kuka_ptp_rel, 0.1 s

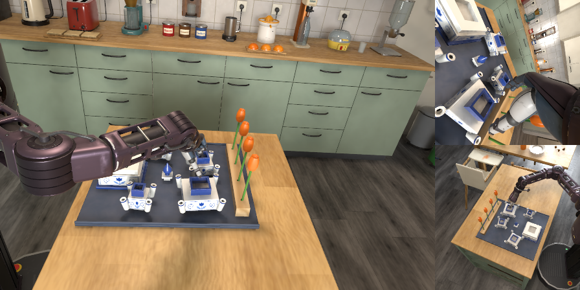R joints 92 65 -95 90 112 -48 -69, 558 -267 1016, 41 -9 -91, 22 97 0, 77, tips 13 -6 104, 20 82 105, 5 85 105, -8 34 56, -18 32 50. Torso joints 687. Base. Camera 294 -925 1534, 37 76 -54, 92 -38 9

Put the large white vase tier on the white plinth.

PTP_REL {A1 -0.69, A2 -2.65, A3 0.46, A4 -5.35, A5 3.03, A6 -4.40, A7 -1.20}
GRIP(66.0)
SET_thumb({thumb_x 0.0, thumb_y 9.2, thumb_z 1.2})
SET_index({index_x 0.0, index_y -4.9, index_z 1.1})
SET_middle({middle_x 0.0, middle_y -5.1, middle_z 0.0})
SET_ring({ring_x 0.1, ring_y 0.1, ring_z -1.5})
SET_little({little_x 0.1, little_y 1.2, little_z -1.2})
